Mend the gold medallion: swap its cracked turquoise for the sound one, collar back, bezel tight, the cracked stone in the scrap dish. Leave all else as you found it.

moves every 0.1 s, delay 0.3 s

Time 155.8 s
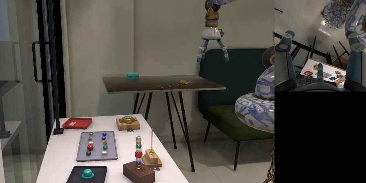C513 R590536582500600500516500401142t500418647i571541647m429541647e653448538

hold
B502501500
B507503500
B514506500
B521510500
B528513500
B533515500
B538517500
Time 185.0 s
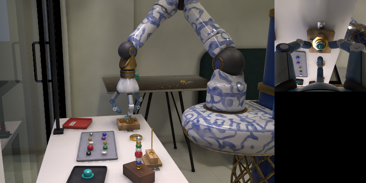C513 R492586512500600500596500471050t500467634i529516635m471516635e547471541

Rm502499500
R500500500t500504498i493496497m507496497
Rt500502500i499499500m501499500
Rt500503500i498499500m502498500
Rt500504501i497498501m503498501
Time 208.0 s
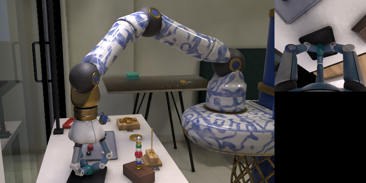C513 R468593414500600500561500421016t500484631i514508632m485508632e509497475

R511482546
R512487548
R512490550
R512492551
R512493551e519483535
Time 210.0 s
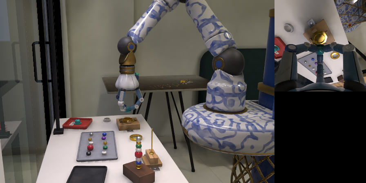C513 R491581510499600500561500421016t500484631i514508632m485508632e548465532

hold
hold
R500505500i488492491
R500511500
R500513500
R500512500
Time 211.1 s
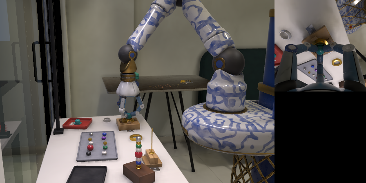C513 R492589512500600500561500421016t500484631i514508632m486508632e544468534

hold
hold
Rt500504498i494496496m507496496
Rt500499500i499500500m501500500
Ri501500500m499500500
Rt500498500i502501500m498501500
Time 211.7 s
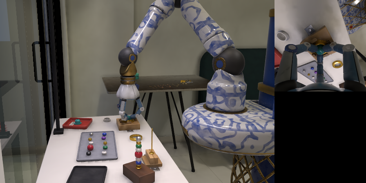C513 R492591512500600500561500421016t500484631i514508632m486508631e543469534

Rt500498500
Rt500497500i503502500m497502500
Rt500491501i508505501m492505501
Rt500490501i510506501m491506501
Rt500490501i510506501m491506501
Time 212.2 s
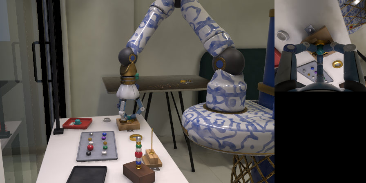C513 R492591512500600500561500421020t500481631i515508631m484508631e543469534

Rt500495501i508505502m494505502
Rt500501501i501501501m500501501
Rt500503500i498499500m502499500
Ri496498500m503498500
hold
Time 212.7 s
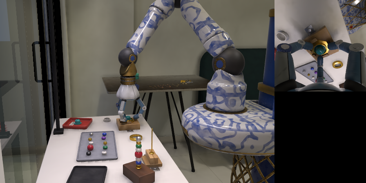C513 R492592512500600500561500421044t500470633i526515632m474515632e543469534

R500497500
R500494500
R499490501
R498487502
R491487506
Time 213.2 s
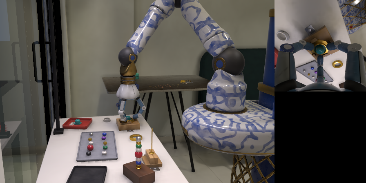C513 R492591512500600500561500421037t500473632i523513633m477514633e543469534

R480490514500499500500
R470495521
R465500526500498499500
R464506526500498500500
R467512524
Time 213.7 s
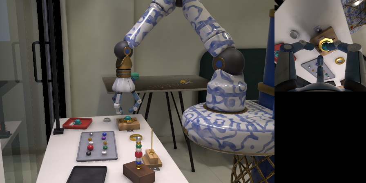C513 R486585516500600500562500422037t500473632i523513633m477513633e545468535

R475515518501499501500
R486515510501498501500
R494511504
R498505501
R500501500500500500500
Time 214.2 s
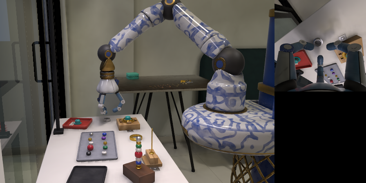C513 R469590528500600500564500423037t500473632i523513633m477513633e536481542

hold
R500500500
R500503500
R501509500
R501512500
R500511500
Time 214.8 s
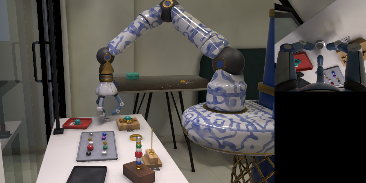C513 R468592529500600500565500424037t500473632i523513633m477513633e534483543

R500508500
hold
hold
hold
Rt500504500i496497500m504497500
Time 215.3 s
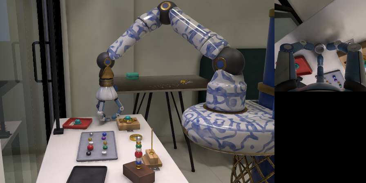C513 R469597529500600500565500424037t500473632i523513633m477513633e532486543

hold
Rt500504500i496497500m504497500
Rt500503500i495498500m505497500
Rt500503500i495498500m505498500
Rt500503500i495498500m505498500
Rt500501500i498499500m501500500
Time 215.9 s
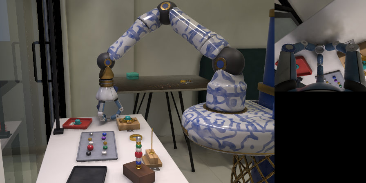C513 R469597529500600500565500424029t500477632i519511633m481511633e532486543

Rt500501499i497498498m503498498
Rt500502498i495497496m505497496
hold
R500498500t500504498m505497497
R500494500i495497497m506496497
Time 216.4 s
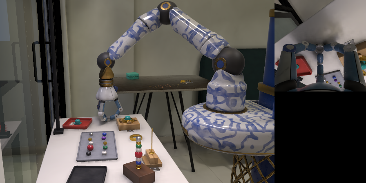C513 R469597529500600500565500424022t500479632i516509632m484509633e532485543

R500488500
R501483499
R506478495
R515472489e518479495
R524473482e523475492
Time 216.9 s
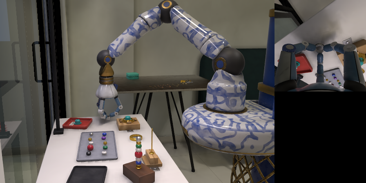C513 R469594529500600500565500424022t500479633i516509632m484509633e533484543

R532479477e524473488
R535488474
R535496474
R529502479
R519506486
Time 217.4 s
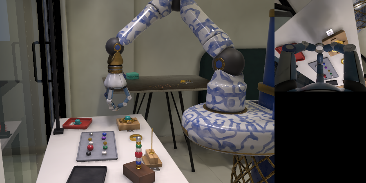C513 R480581520499600501565501424022t500479633i516509632m484509633e543472539

R510506492
R504503497
hold
R500500500
hold
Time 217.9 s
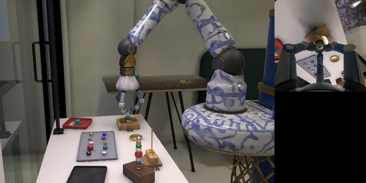C513 R491583512500600500565500424022t500479633i516509632m484509633e548466533

R500503499
R501508499
R501512499
R500512499
R500510499
R500508500
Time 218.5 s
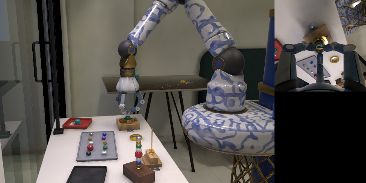C513 R492585512500600500565500424022t500479633i516509632m484509633e547466533

R500505500
R500502500
hold
hold
hold
